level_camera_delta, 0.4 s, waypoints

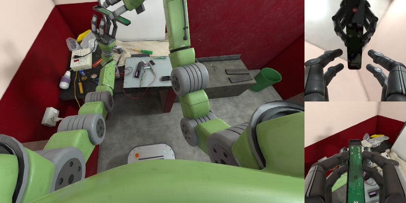R -161 224 530, -84 48 26, 37 15 92, 28, tips 18 -22 146, 18 22 146, -18 24 147, -18 -25 147. L -207 261 545, 25 -97 7, 36 16 92, 53, tips 18 34 147, 18 -35 147, -18 -34 146, -18 34 146. Camera 1389, 0 89 46, 100 0 0

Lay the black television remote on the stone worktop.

R502493500500500500501t500500500i500500499m500488497r500513496 L500500500500500500501t500500500i500500500m500500500r500500500
